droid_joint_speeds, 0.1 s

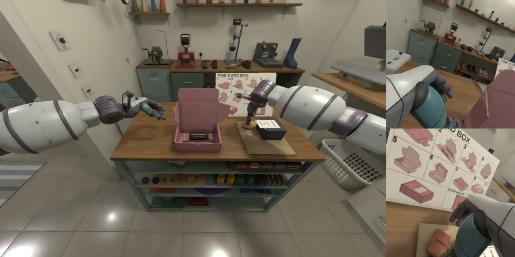R joints 105 50 -78 89 44 -76 71, 888 -353 899, 1 -2 -100, 88 -48 2, 78, tips 21 9 153, 30 107 155, 6 107 154. L joints 106 62 -85 110 53 -29 98, 806 166 984, 19 -76 -62, -97 -25 0, 48, tips 21 -24 153, 30 -92 154, 6 -92 154. Torso joints 403. Base. Head 0 40. Camera 232 0 1364, 77 0 -64, 0 -100 0

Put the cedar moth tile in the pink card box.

[-0.10, -0.01, -0.06, -0.03, -0.09, 0.12, 0.09, 0.34, 0.000, 0.000, 0.000, 0.000, 0.000, 0.000, 0.000, 0.000, 0.000, 0.00, 0.01, 0.00, 0.01, 0.00, 0.00, 0.00, 0.60, 0.000, 0.000, 0.000, 0.000, 0.000, 0.000, 0.000, 0.000, 0.000, -0.001, 0.000, 0.000, 0.00, 0.00, 0.00]
